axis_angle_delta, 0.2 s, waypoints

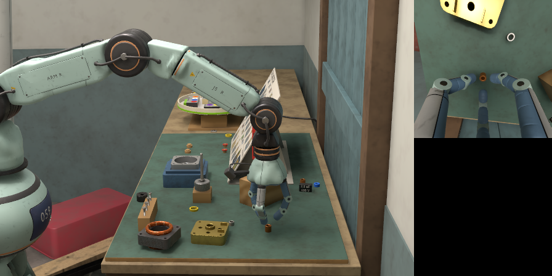R 658 -55 56, 1 0 -100, 34 94 0, 30, tips 0 -23 147, 20 12 146, -20 12 147. Base. Camera 616 -1483 693, -7 95 -29, 100 6 -2

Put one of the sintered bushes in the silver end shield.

position: 0.2 0.0 -1.8; rotation: -0.20 0.98 -0.01 0.3; gripper: 3.0; thumb: 0.0 0.0 0.0; index: 0.0 0.0 0.0; middle: 0.0 0.0 0.0
